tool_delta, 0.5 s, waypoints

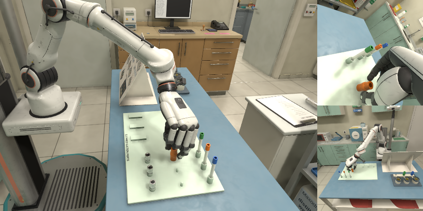R 72 487 521, -18 96 -19, 63 -3 -77, 18, tips 21 39 177, 22 94 178, 9 62 105, -14 57 94, -30 56 84. Base. Camera 541, 2 52 86, 100 -4 0

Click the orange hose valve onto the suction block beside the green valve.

R500500500500500500490t500507500i500492500m500500500r500500500l500500500 B500500500
